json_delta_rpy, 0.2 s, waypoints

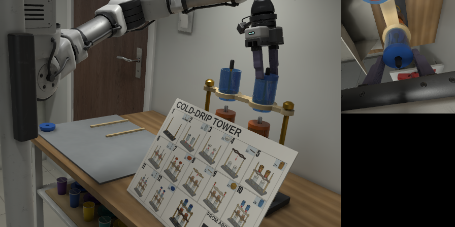R 736 -326 366, -4 -26 -97, 99 -17 0, 57. Base. Camera -218 -710 548, 77 56 -30, 60 -79 8

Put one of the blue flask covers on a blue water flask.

{"arm": {"position": {"x": 0.0, "y": 0.0, "z": -1.9}, "rotation": {"roll": 0.1, "pitch": 0.0, "yaw": 0.0}, "grip": 0.69}}
